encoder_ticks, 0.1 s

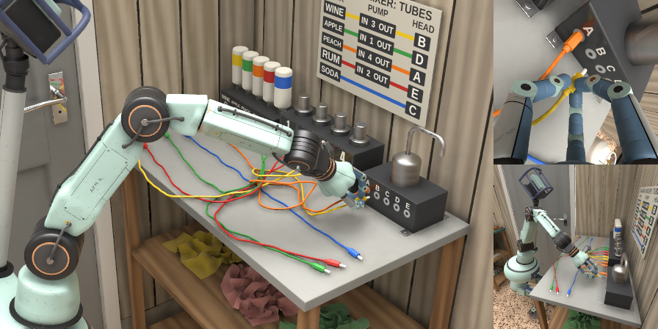R joints 32 18 82 49 35 5, 654 -270 65, 72 -3 -70, 27 -91 32, 8, tips 0 -15 146, 6 3 143, -12 7 146. Torso joints 25. Base. Camera -453 -1343 975, 51 71 -48, 82 -58 1
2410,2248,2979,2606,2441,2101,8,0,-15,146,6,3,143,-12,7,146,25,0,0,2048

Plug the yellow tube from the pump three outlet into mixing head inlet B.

2410,2279,2947,2646,2459,2047,0,0,-7,142,4,2,142,-5,-2,141,25,0,0,2048
